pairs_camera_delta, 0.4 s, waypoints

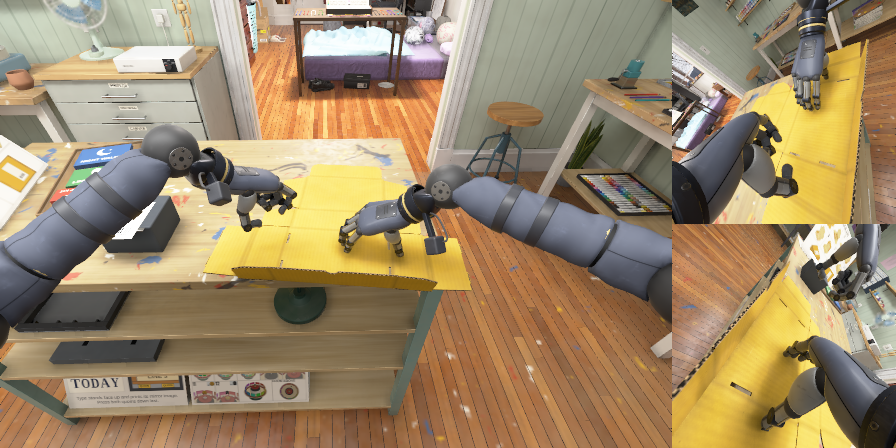R 75 54 669, -1 59 81, -99 -12 8, 96, tips 14 -12 123, 20 98 126, 4 106 126, -13 106 122, -28 104 102. L -126 -6 614, 7 70 71, -79 47 -40, 22, tips 16 -21 106, 17 -73 107, 6 -44 74, -10 -40 65, -21 -39 59. Base. Head -1 42. Camera 501, 0 -75 -67

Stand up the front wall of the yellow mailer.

R: position x=+3 y=+18 z=+13 rotation rx=-1.4 ry=+1.7 rz=-1.8 thumb thumb_x=+8 thumb_y=-1 thumb_z=+0 index index_x=+5 index_y=-4 index_z=+2 middle middle_x=+0 middle_y=+0 middle_z=+0 ring ring_x=+0 ring_y=+0 ring_z=+0 little little_x=+0 little_y=+0 little_z=+0 | L: position x=-25 y=-10 z=+39 rotation rx=-0.1 ry=+13.2 rz=+11.7 grip=+6 thumb thumb_x=+0 thumb_y=+4 thumb_z=+0 index index_x=-1 index_y=-4 index_z=+1 middle middle_x=+0 middle_y=+0 middle_z=+0 ring ring_x=+0 ring_y=+0 ring_z=+1 little little_x=+0 little_y=+0 little_z=+1 | base forward=+0 left=+0 turn_left=+0.0
